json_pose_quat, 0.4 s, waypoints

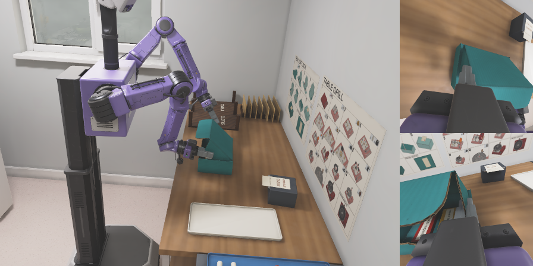R 492 -62 98, 98 -10 -17, -11 -99 -2, 6. L 533 175 160, 49 -34 -80, -15 -94 30, 0. Base. Camera 346 -1370 835, 6 90 -43, 100 -4 6
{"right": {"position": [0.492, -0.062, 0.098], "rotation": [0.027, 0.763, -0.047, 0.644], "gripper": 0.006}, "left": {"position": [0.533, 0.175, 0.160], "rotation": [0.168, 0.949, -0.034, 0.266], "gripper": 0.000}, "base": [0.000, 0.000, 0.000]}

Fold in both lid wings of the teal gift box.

{"right": {"position": [0.492, -0.060, 0.098], "rotation": [0.024, 0.762, -0.045, 0.646], "gripper": 0.000}, "left": {"position": [0.580, 0.103, 0.170], "rotation": [0.227, 0.972, -0.039, 0.054]}, "base": [0.000, 0.000, -0.001]}
